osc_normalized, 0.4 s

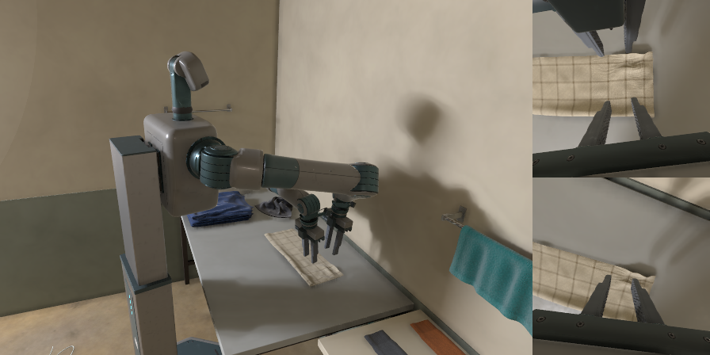R 617 -169 85, -7 7 -100, 0 -100 -7, 41. L 503 -168 84, 17 8 -98, 2 -100 -7, 41. Base. Camera -313 -1104 900, 50 79 -36, 85 -53 2

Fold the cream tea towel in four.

[0.001, 0.003, 0.000, 0.006, 0.000, -0.001, 0.36, 0.000, 0.000, 0.000, 0.000, 0.000, 0.000, 0.36, -0.023, 0.005, -0.189]
